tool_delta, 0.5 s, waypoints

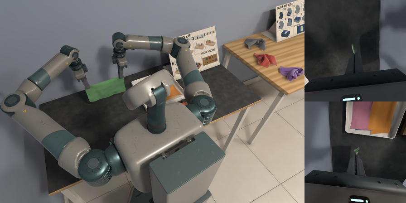R -228 811 943, -12 99 6, 40 10 -91, 2. L -421 811 856, 4 99 12, -41 -10 91, 2. Base. Camera 1810, -3 75 66, 100 4 0

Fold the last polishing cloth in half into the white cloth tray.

R630494489506501498501 L371504512493500500501 B500500500
